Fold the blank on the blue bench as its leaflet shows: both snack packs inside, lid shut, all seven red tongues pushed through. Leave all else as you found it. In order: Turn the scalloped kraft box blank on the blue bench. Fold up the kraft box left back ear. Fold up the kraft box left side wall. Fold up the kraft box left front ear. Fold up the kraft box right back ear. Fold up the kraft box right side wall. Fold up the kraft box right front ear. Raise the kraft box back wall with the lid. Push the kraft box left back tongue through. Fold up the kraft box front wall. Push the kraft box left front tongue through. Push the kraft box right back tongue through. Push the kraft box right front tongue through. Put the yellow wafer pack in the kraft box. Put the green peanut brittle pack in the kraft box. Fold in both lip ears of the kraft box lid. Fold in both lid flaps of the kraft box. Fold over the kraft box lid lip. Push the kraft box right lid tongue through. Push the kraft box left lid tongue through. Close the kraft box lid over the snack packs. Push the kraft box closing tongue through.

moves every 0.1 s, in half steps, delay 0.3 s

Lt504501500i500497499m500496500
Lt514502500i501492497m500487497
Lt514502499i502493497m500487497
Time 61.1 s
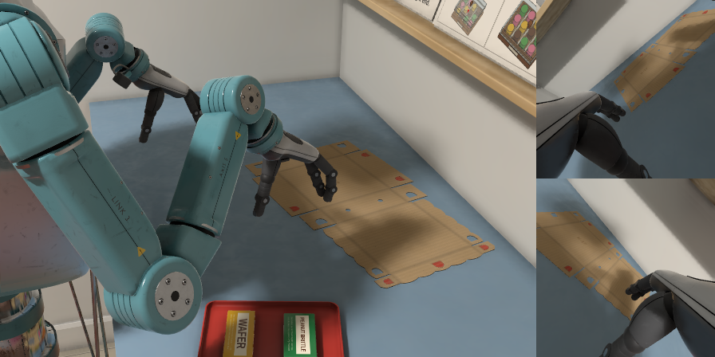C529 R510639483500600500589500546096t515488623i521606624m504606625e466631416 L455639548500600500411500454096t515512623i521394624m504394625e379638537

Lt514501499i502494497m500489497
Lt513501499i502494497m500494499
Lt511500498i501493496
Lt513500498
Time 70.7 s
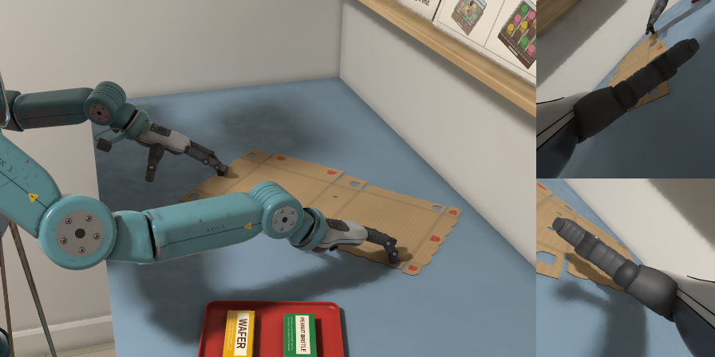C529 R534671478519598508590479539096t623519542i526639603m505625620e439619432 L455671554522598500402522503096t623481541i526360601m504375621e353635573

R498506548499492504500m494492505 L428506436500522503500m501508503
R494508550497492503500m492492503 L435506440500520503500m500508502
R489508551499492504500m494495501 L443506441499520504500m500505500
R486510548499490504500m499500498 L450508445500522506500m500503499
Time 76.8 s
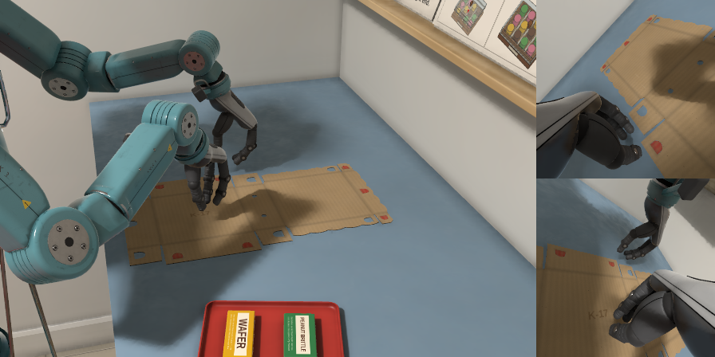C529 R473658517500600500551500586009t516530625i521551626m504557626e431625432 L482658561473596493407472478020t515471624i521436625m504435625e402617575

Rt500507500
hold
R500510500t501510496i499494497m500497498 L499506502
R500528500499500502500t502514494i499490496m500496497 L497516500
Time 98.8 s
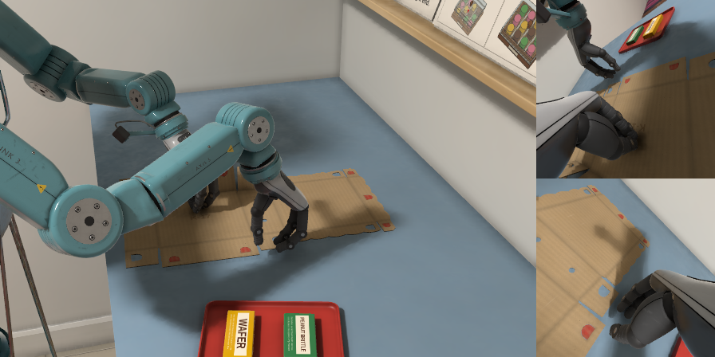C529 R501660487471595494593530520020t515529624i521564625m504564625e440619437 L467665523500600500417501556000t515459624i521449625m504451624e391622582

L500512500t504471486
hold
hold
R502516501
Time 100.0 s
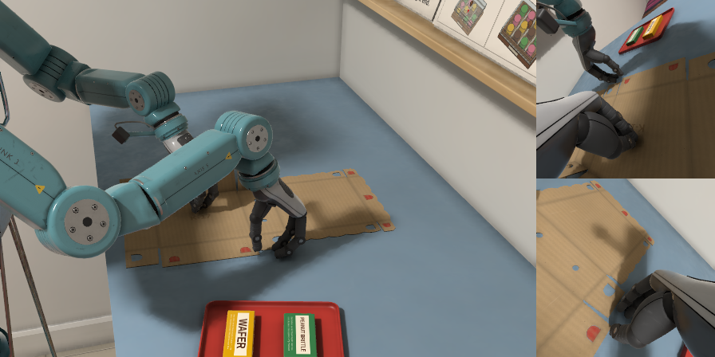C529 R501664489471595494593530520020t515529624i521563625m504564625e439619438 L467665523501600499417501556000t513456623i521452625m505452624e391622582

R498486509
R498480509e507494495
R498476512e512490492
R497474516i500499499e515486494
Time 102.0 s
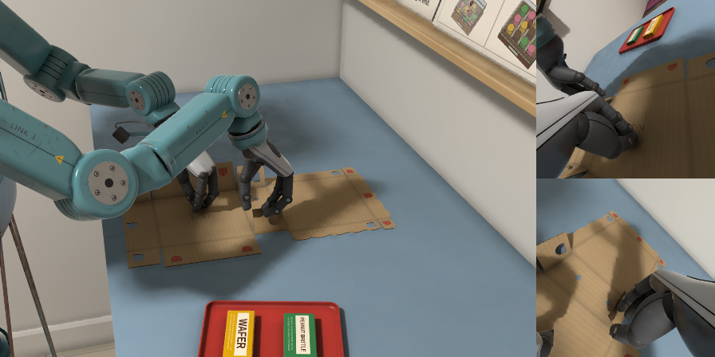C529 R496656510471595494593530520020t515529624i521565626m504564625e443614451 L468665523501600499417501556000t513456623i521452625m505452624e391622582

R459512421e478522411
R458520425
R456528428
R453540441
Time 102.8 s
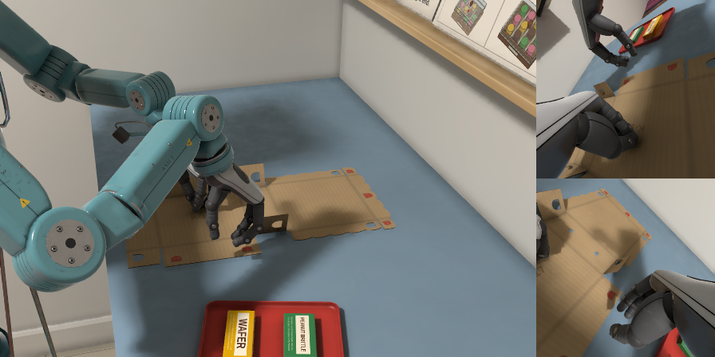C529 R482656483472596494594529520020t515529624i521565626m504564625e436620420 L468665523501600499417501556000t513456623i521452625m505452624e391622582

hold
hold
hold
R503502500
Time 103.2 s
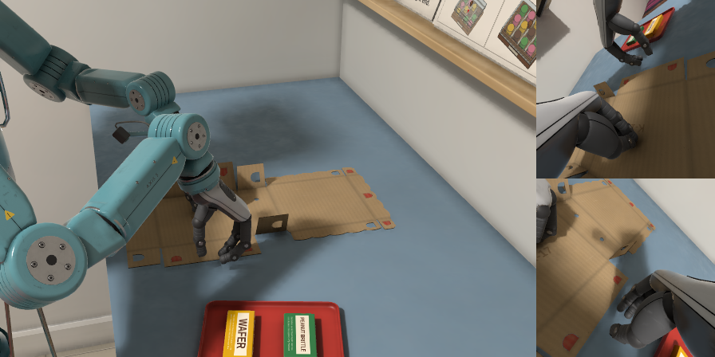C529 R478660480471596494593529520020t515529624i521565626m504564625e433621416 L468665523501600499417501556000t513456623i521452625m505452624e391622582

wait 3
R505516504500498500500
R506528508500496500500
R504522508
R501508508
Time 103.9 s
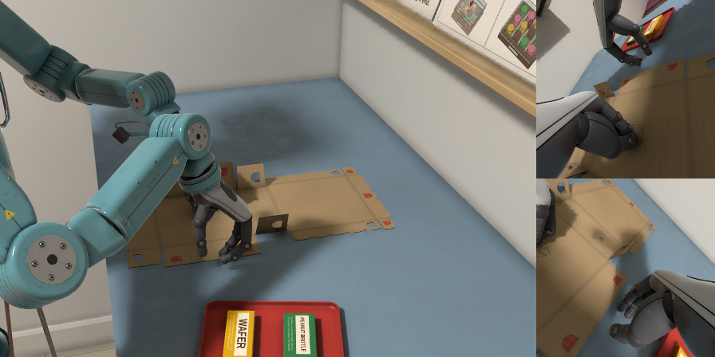C529 R479661480471596494593529520020t515529624i521565626m504564625e433621416 L468665523501600499417501556000t513456623i521452625m505452624e391622582

R498504509
R498502509i500501500
R498502509
R498502512
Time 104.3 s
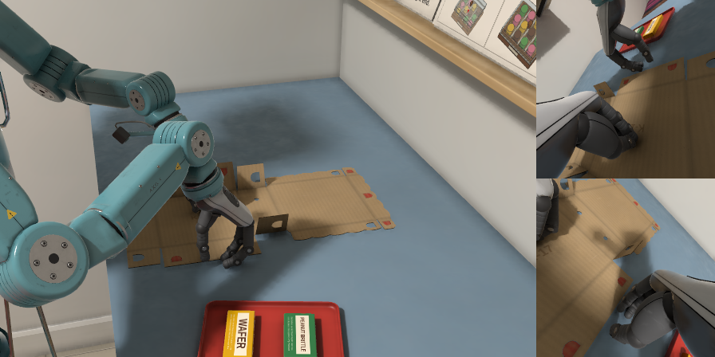C529 R479664481471596493593529522020t515529624i521563625m504564625e432622417 L468665523501600499417501556000t513456623i521452625m505452624e391622582

R498494512i501502500
R497484510
R497474513
R497470516
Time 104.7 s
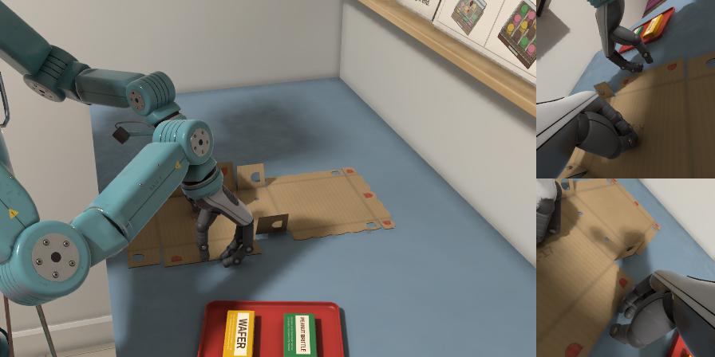C529 R479664482471596493593530521020t515529624i520563625m504564625e433622419 L468665523501600500417501556000t513456623i521452624m505452624e391622582

R496468523
R495468527i502500501
R491468532
R490472536
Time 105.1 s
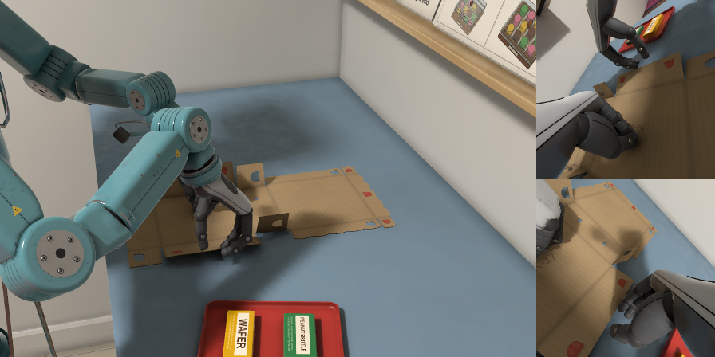C529 R479659484472596492593529521020t515529624i520565625m504564625e434622420 L468665523501600500417501556000t513456623i521452624m505452624e391622582

R489478538
R490484539
R489494541i501502500
R491500542
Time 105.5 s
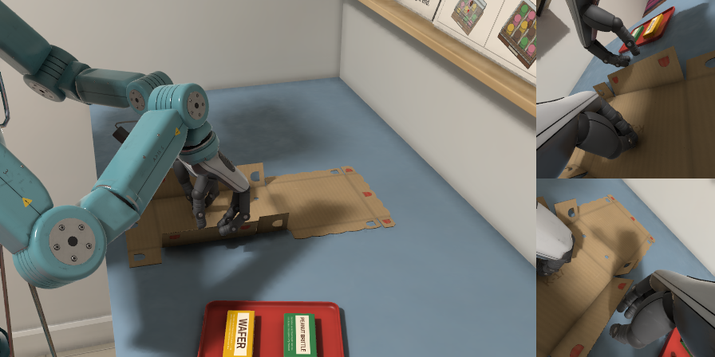C529 R478653489472596493593529521020t515529624i521563625m504564625e437621424 L468665523501600500417501556000t513456623i521452624m505452624e391622582

R491508542
R493506536
R497482516
R496458489
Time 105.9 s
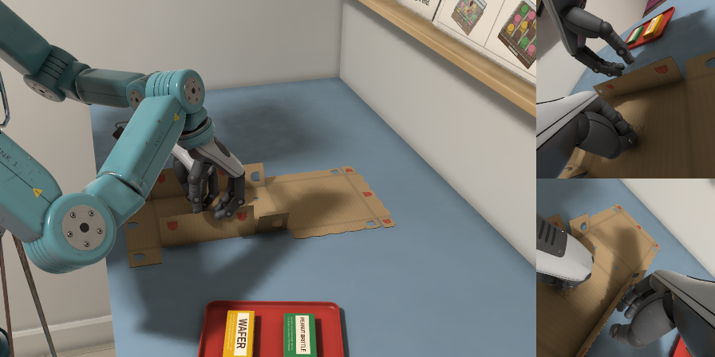C529 R475651498471596493593530522020t515529624i522564625m504564625e438620432 L468665523501600500417501556000t513456623i521452625m505452624e391622582

R468468460i499500500e495500462
R434492442i499499500
R417508435
R417514435
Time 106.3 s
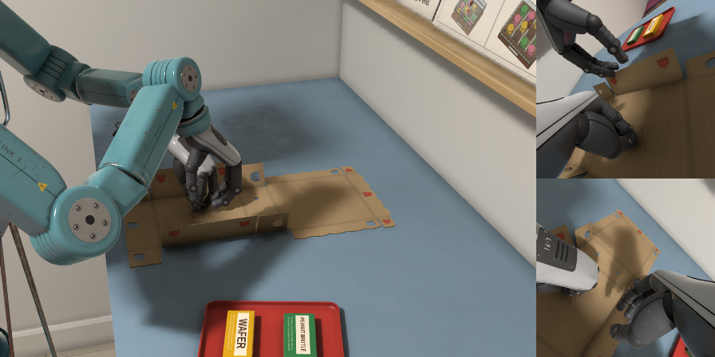C529 R474646499472596493593529522021t515529624i522565626m504564625e439620435 L468665523501600499417501556000t513456623i521452625m505452624e391622582

R421526433
R427542435
R440562447
R459570462
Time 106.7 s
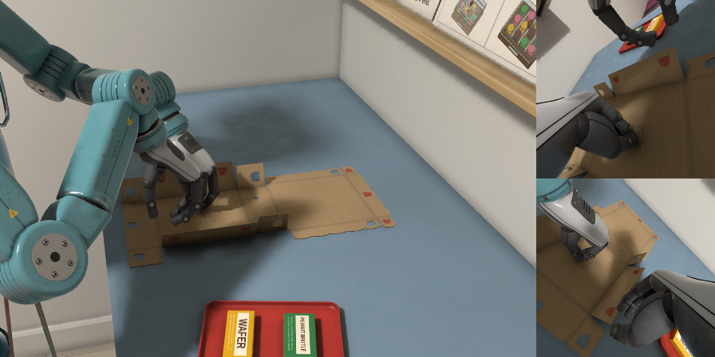C529 R457647485472596494593529522020t515529624i521564625m504564625e431624421 L468665523501600499417501556000t513456623i521452625m505452624e391622582

R478548479
R492520494
R500504500
hold
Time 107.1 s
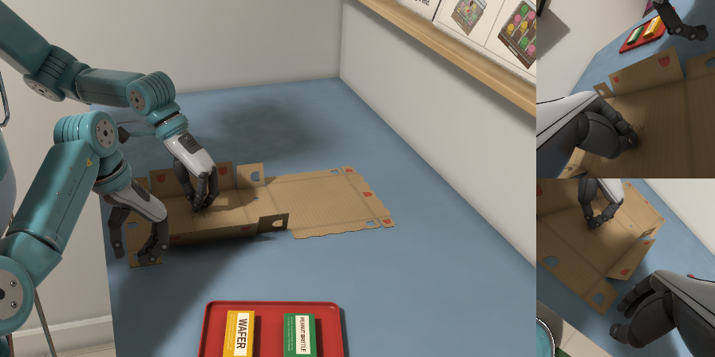C529 R445660475471596493593530522020t515529624i521564625m504564625e418626406 L468665523501600499417501556000t513456623i521452624m505452624e391622582

hold
R504514501500498500500
R506526502
R503520505500498500500
R501506508
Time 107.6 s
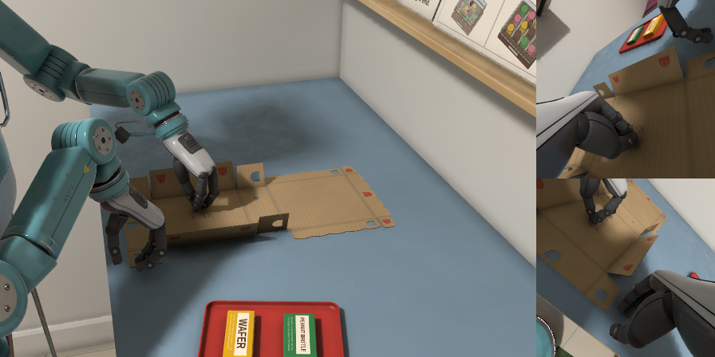C529 R445661475471596493593530522020t515529624i521564625m504564625e416626404 L468665523501600500417501556000t513456623i521452625m505452624e391622582

R499502510
R498502509
R498502509
R499500510
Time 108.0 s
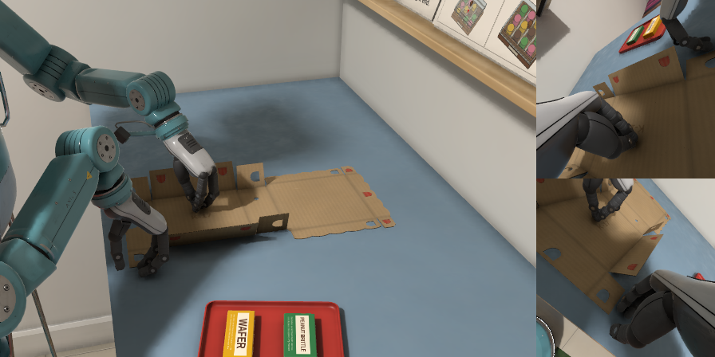C529 R446664476471596493593529523020t515529624i521564625m504564625e416626405 L468665523501600500417501556000t513456623i521452625m505452624e391622582

R498494509
R499486507
R501478508i501502500
R498476512i501503500e515498510
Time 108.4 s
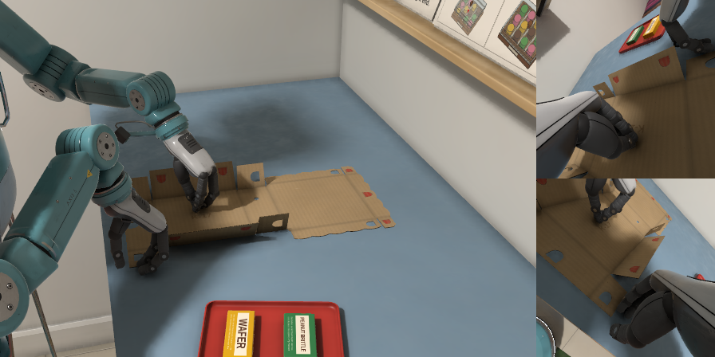C529 R445664477471596493593530523019t515529624i521563625m504564625e416627407 L468665523501600500417501556000t513456623i521452624m505452624e391622582

R497472516i501503501
R496472523i501504501
R495472527
R493476530
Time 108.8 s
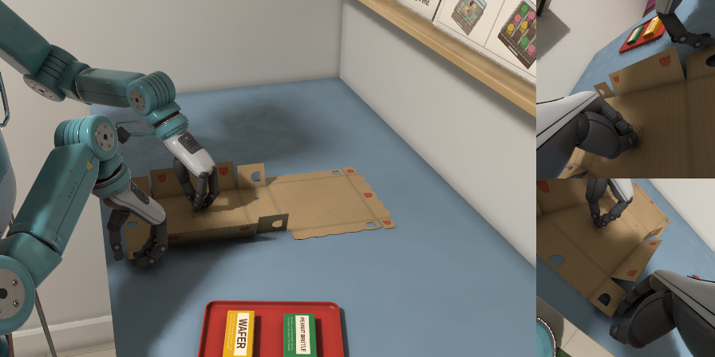C529 R445660478472596492593529523019t515529624i521563625m504564625e418627408 L468665523501600500417501556000t513456623i521452624m505452624e391622582

R493482533i501504501 L497510497500500503500
R493490536
R492498538
R492504538i500504501
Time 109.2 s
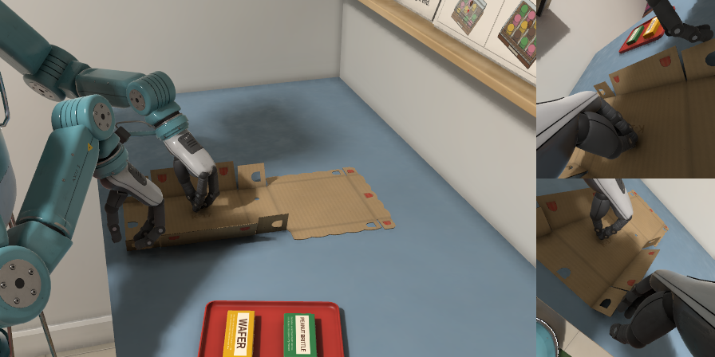C529 R444654483472596493593529523020t515529624i521564625m504564625e421628414 L468665523501600500417501556000t513456623i521452624m504452624e391622582

R494510535i500502501
R494518532i500501501
R494522529i500499500
R493520523
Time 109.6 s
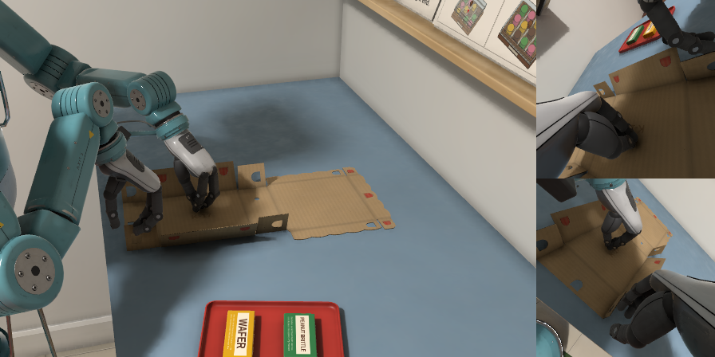C529 R442653491471596493593529523021t515529624i522566626m504564625e422630423 L468665523500600500417500556000t513456623i521452624m504452624e392622582

R498486509i500498499
R502452494501496498500e537482500
R507450485503476497500i500498500e549472476
R508470481502454494500e537472456
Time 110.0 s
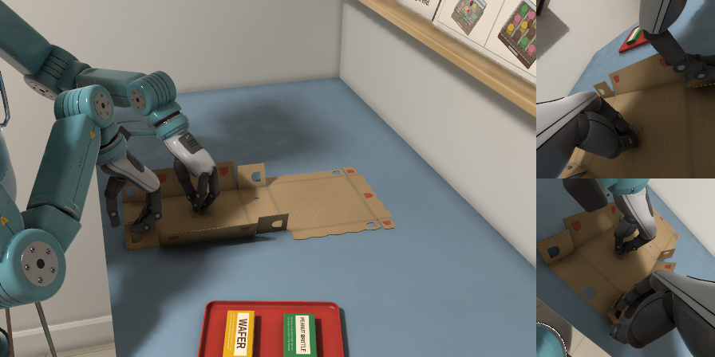C529 R440657497471596493593530523021t515529624i522567626m504564625e421631427 L468665523500600500417500556000t513456623i521452624m504452624e392622582

R508480481505444494500e525474445
R508484481506442492500e522472443
R507486482506442492500e519470443
R506488484506442492500e514470444
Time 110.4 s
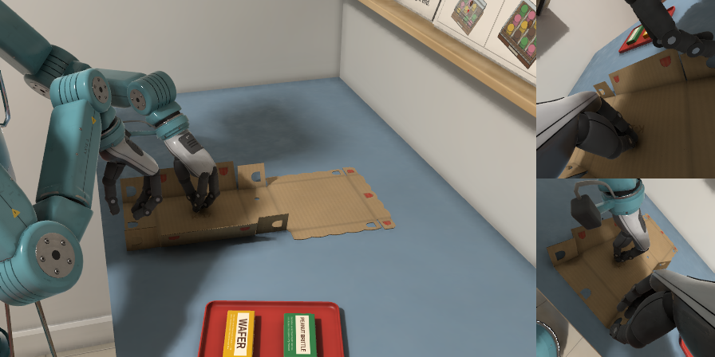C529 R441649495476596489588527539020t515529624i521564626m504564625e428626423 L468665523500600500417500556000t513456623i521452624m504452624e392622582

R506494487510442495500
R506500492511444496500
R508504494513444498500
R505506494513444498500
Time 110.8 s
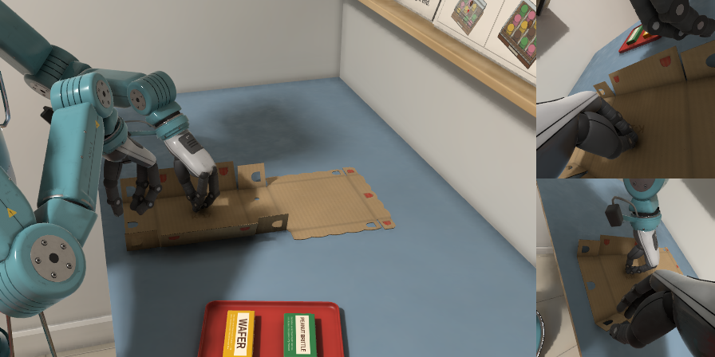C529 R443646491487598486565519574020t515529624i521564626m504564625e432620412 L468665523500600500417500556000t513456623i521452624m504452624e392622582

R505504494513444498500
R505504494514442496500
R506506492514442496500
R508506494513446498500
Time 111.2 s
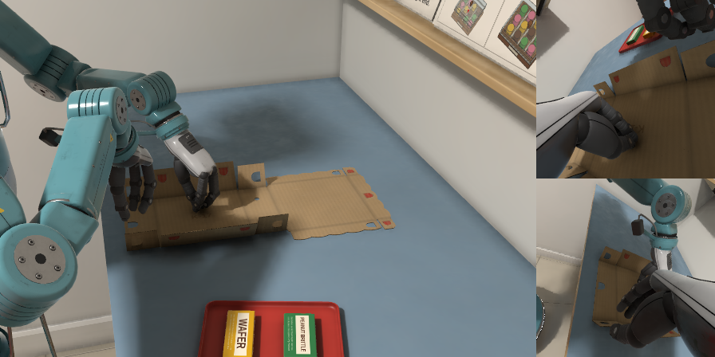C529 R444646489495599490529511595020t515529624i521564626m504564625e433614401 L468665523500600500417500556000t513456623i521452624m504452624e392622582

R505502497507466498500
R501500498503488500500
hold
hold
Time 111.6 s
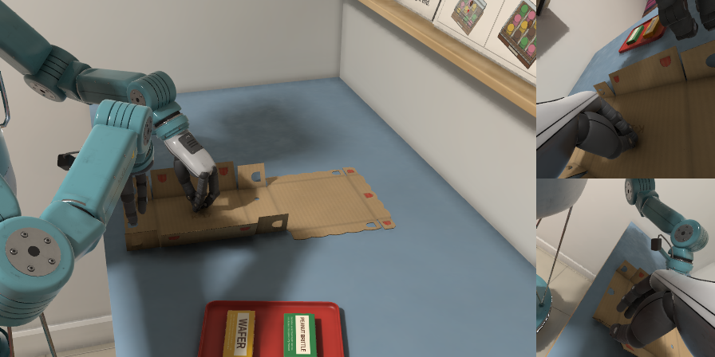C529 R446647488500600499488501599020t515529624i521564626m504564625e435609397 L468665523500600500417500556000t513456623i521452624m504452624e392622582

hold
R499522502
R497544503500502500500
R497552503
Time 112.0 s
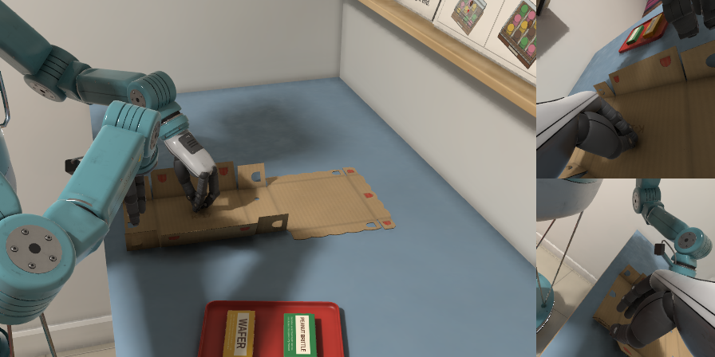C529 R446647488500600500483500599020t515529624i521564626m504564625e436608396 L468665523500600500417500556000t513455623i521452624m504452624e392622582

R497548503500502500500
R499530502
hold
hold
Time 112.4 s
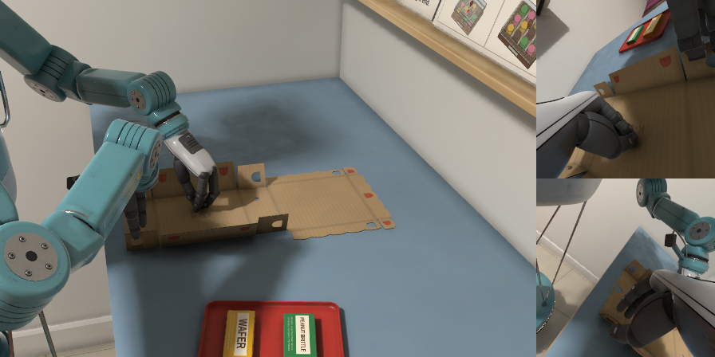C529 R445655489500600500484500599020t515529624i521564626m504564625e433611397 L468665523500600500417500556000t513455623i521452624m504452624e392622582

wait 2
R502498501t500502500i500495499m500497500
R500498503t500504500i500493499m500495500
R500498503498500499500m500495500
Rt500504500i500496500m500495500
Rt500503500i500496500m500495500
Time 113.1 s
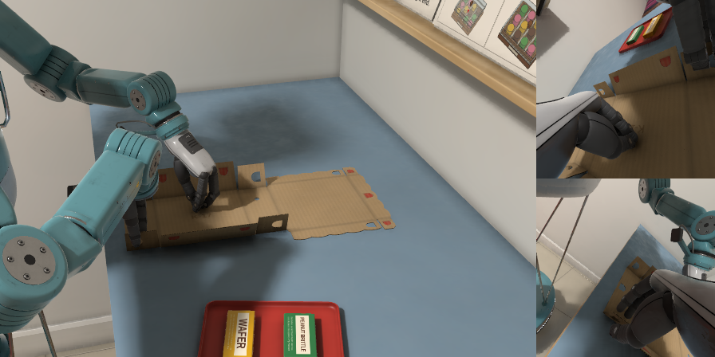C529 R445658489500600500484500599019t515530624i521563626m504564625e432612397 L468665523500600500417500556000t513455623i521452624m504452624e392622582

Rt500503500i500496500m500495500
Rt500504500i500496500m500495500
Rt500504500i500496500m500495500
Rt500504500
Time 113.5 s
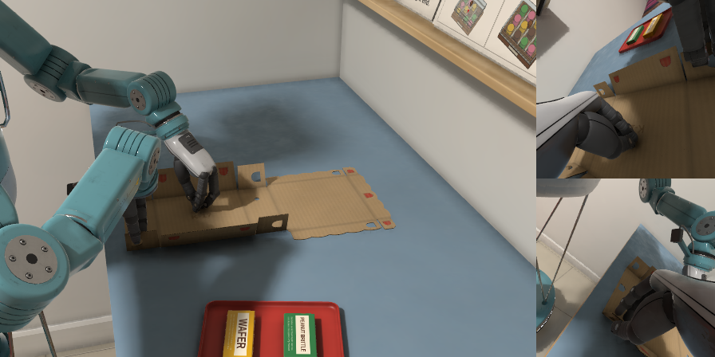C529 R445658489501600499484501599007t515534624i522556625m504557625e433612398 L468665523500600500417500556000t513455623i521452624m504452624e392622582

R507496501t500502499i499499499m500499499
R517488504502500501500t500506498i499498499m501498498
R528484508t501510497i499495498m501497498
R535484511t501509497
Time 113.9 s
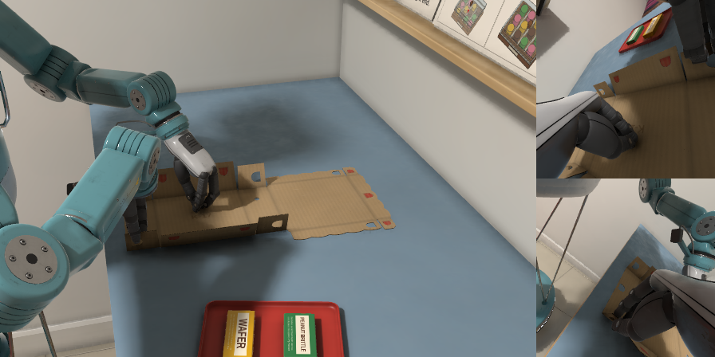C529 R445657489500600499484501599001t515537625i522552625m504553626e433612398 L468665523500600500417500556000t513455623i521452624m504452624e392622582

R541488514t501509497i500494498m500496498
R545494512t500509497
R545502512
R544510513
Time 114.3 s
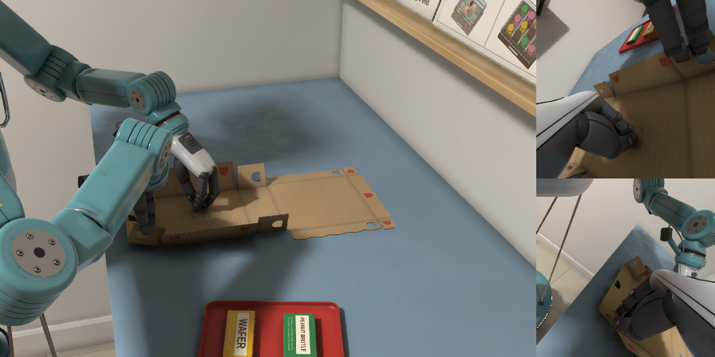C529 R450654491500600500484500599000t516539624i521552625m504552625e435611400 L468665523500600500417500556000t513455623i521452625m504452624e392622582

R537516513
R531520510
R522520508
R515518504i499493497m500499500
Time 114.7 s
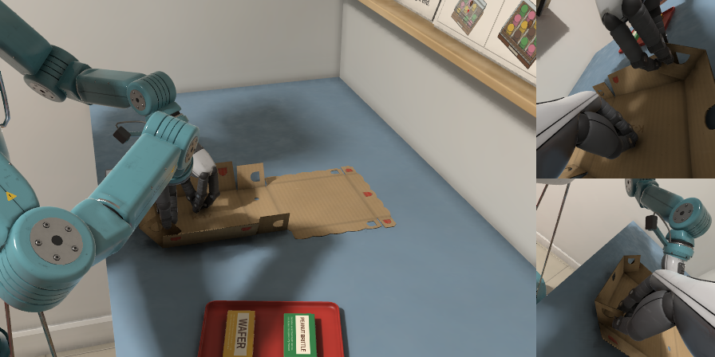C529 R459654494500600500484500599000t516539624i522551625m504551624e439610405 L468665523500600499417501556000t513455623i521452625m504452624e392622582

R509512502
hold
R500504500
hold
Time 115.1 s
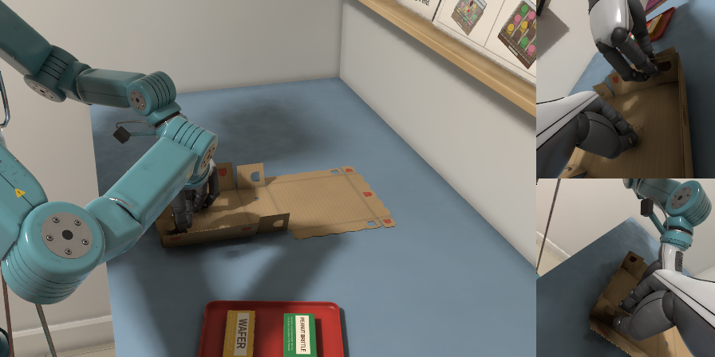C529 R464657496500600500484500599000t515540624i521551625m504550624e441611408 L468665523500600499417501556000t513455623i521452625m504452624e392622582

hold
Rt501506498i499495498
Rt500502500i500499500m500499500
Rt500499500i500501500m500501500
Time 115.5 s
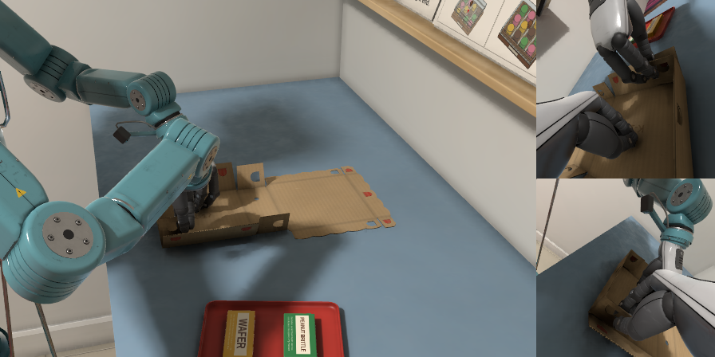C529 R465658496500600500485500599000t515540624i521551625m504550624e441611409 L468665523500600499417501556000t513455623i521452625m504452624e392622582

Rt500499500i500501500m500502500
Rt500498500i500502500m500503500
R500500500t500498500i500503500m500503500
Rt500493500i500508500m500509500
Rt500492500i500510500m500511500
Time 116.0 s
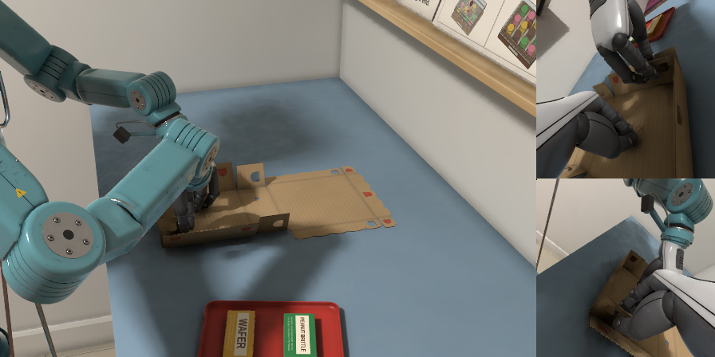C529 R465658496500600500484500599000t515538624i521553625m504551625e441611409 L468665523500600499417501556000t513455623i521452625m504452624e392622582

Rt500494500
Rm500505501
hold
hold
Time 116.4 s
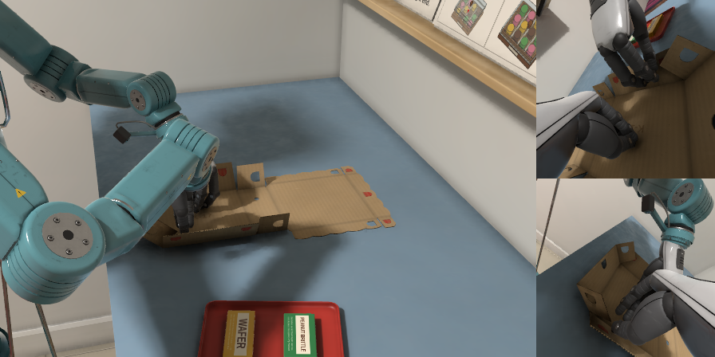C529 R465658496500600500484500599012t515532624i521560625m504559624e440611408 L468665523500600499417501556000t513455623i521452625m504452624e392622582

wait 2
R500488500
R500452500
R510426501501500498500
R539444504502500486500
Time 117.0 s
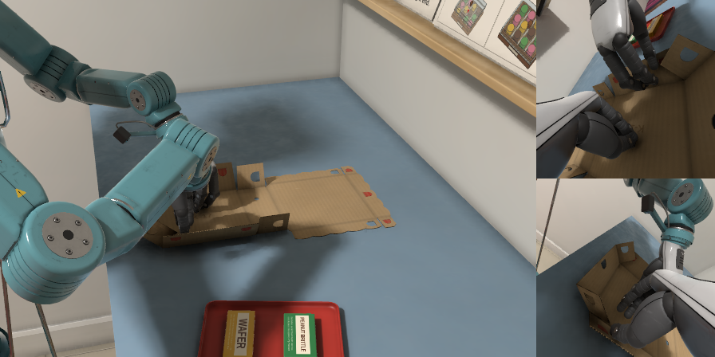C529 R465658496500600500484500599019t515529624i521564625m504564625e440611408 L468665523500600499417501556000t513455623i521452625m504452624e392622582

R566478506504498474500
R579494506505498470500
R580496508505498470500
R580502510504498477500
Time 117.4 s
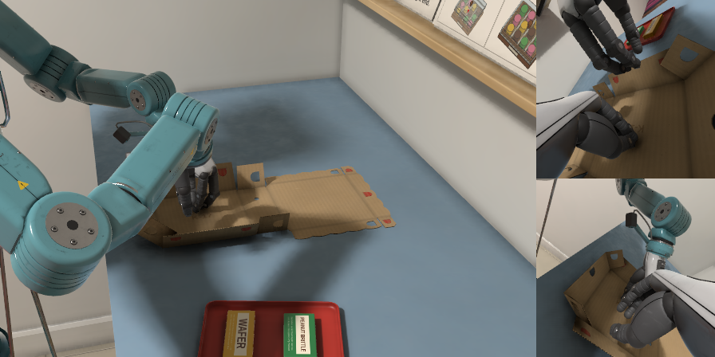C529 R468647496504600501484500599020t515529624i521564625m504564625e444608408 L468665523500600499417501556000t513455623i521452625m504452624e392622582

R581508513502500486500
R582514515501500493500
R574516515
R543510511
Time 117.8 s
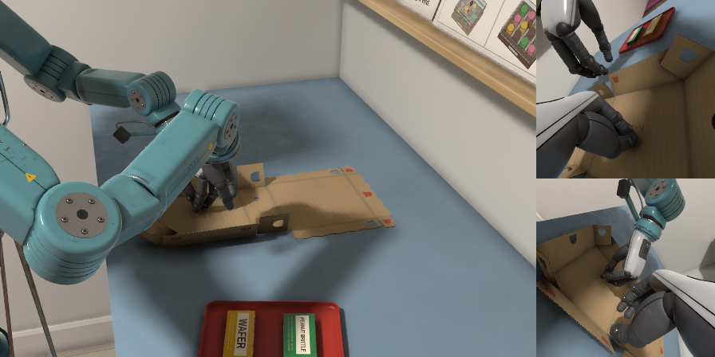C529 R485646498524597504483500598020t515529624i521564625m504564625e446606412 L468665523500600499417501556000t513455623i521452625m504452624e392622582

R515504504
R503500500
hold
hold
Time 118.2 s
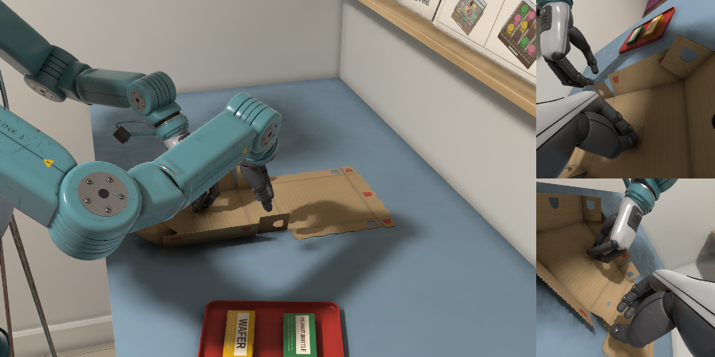C529 R500649501526596505482500598020t515529624i521564625m504564625e450605420 L468665523500600499417501556000t513455623i521452625m504452624e392622582

R500514500
R502532501
R502546501500498500500
R502550501
R502538501500498500500
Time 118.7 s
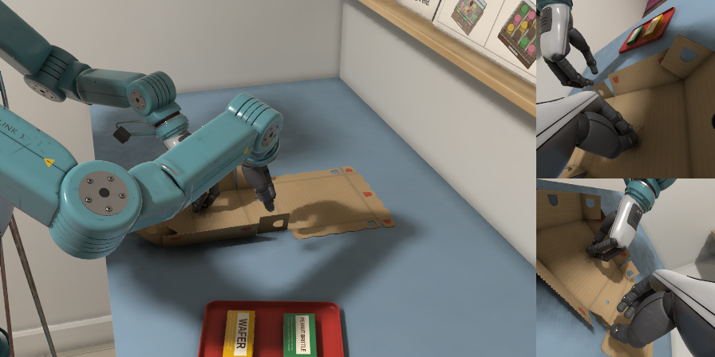C529 R500650501527596505483500598020t515529624i521564625m504564625e450605420 L468665523500600499417501556000t513455623i521452625m504452624e392622582

R502516501
hold
hold
Rm500499500
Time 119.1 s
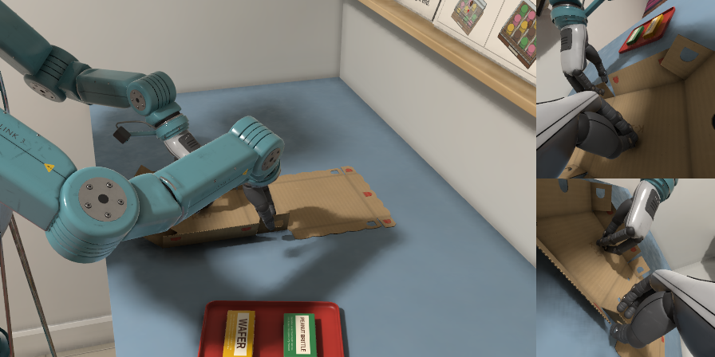C529 R500659502527596505481500598020t515529624i521564625m504564625e448608423 L468665523500600499417501556000t513455623i521452625m504452624e392622582

Rt500504500i500496500m500495500
hold
Ri500495500m500495500
Rt500503500i500495500m500495500
Rt500503500i500495500m500495500
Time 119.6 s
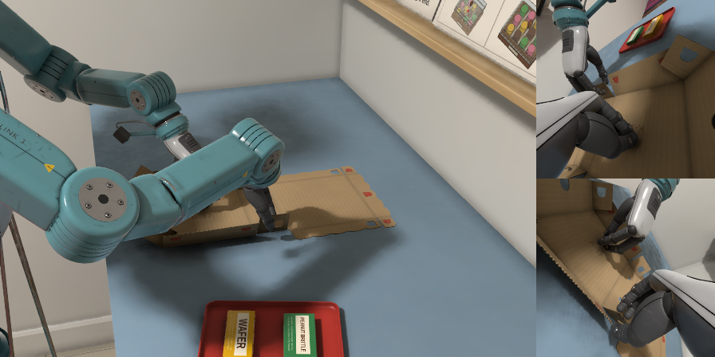C529 R500659502527596505481500598016t515531624i521562625m504562625e448608423 L468665523500600499417501556000t513455623i521452625m504452624e392622582

Rt500503501i500495500m500494500
Rt500503501i500495500m500494500
Rt500504500i500495500
Rt500502499i500498499m500499499
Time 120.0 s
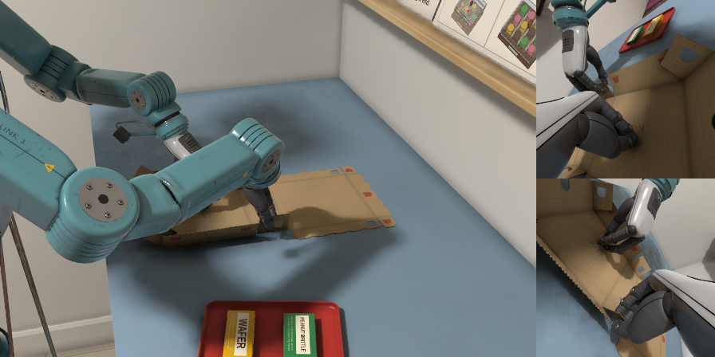C529 R500659502527596505481500598006t515535624i521556625m504555626e448608423 L468665523500600499417501556000t513455623i521452625m504452624e392622582

Rt500506498i499497499m500498499
Rt501510497i499495498m500497498
Rt501511496i499493497m500496498
hold
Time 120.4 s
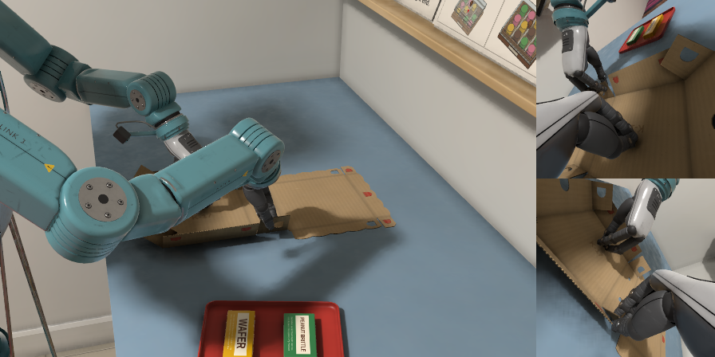C529 R500659502527596505481500598001t515536625i522553626m504552626e448608423 L468665523500600499417501556000t513455623i521452625m504452624e392622582

Rt501509497
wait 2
R497498500
R492496501498500499500
R486496501
